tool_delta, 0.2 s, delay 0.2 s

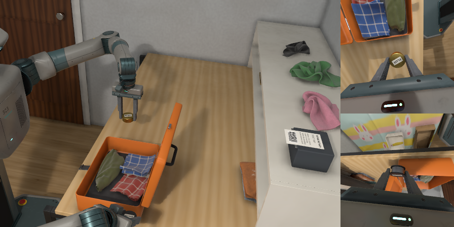R -78 954 738, 32 70 64, -89 0 45, 51. L -137 906 1257, 0 100 0, -98 0 18, 54. Base. Camera 1068, 4 57 82, 100 -6 0

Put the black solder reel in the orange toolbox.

R490524494522505526494 L500500500500500500494 B500500500
